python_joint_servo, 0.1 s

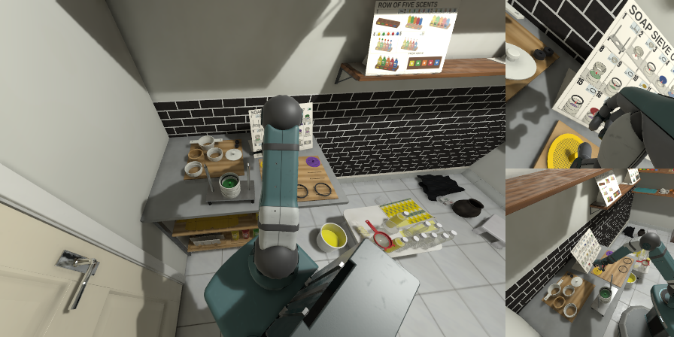R joints 42 38 110 -10 0, 506 -381 893, 6 -5 -100, 74 -67 8, 12, tips 18 28 106, 18 66 108, 6 44 74. Torso joints 649. Base. Head -39 49. Camera 1 123 1598, 51 -42 -75, -63 -77 0
arm.servo_j([0.733, 0.670, 1.923, -0.174, 0.007])
arm.gripper.move(0.012)
arm.move_thumb(0.018, 0.028, 0.106)
arm.move_index(0.018, 0.066, 0.108)
arm.move_middle(0.006, 0.044, 0.074)
torso.move(0.649)
base.move(0.000, 0.000, 0.000)
head.move(-0.688, 0.849)

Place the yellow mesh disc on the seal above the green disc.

arm.servo_j([0.772, 0.761, 1.846, -0.176, -0.005])
arm.move_index(0.018, 0.066, 0.107)
arm.move_middle(0.006, 0.044, 0.075)
